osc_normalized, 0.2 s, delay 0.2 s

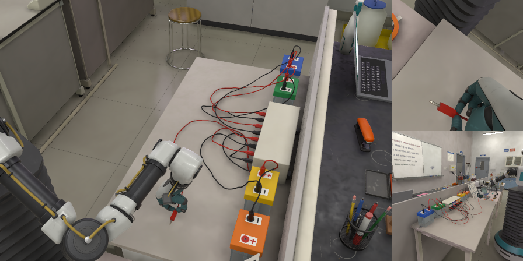R 362 -451 51, 13 -30 -94, -26 91 -33, 0, tips 17 35 107, 19 52 108, 6 44 67, -10 41 59, -21 40 54. Base. Camera -119 -955 1019, 55 49 -67, 67 -75 0

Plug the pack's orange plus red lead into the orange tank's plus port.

[0.072, -0.103, 0.072, -0.148, -0.115, -0.112, 1.00, 0.000, 0.000, 0.000, 0.000, 0.000, 0.000, 0.000, 0.000, 0.000, 0.000, 0.000, 0.000, 0.000, 0.000, 0.000, 0.000, 0.000, 0.000]
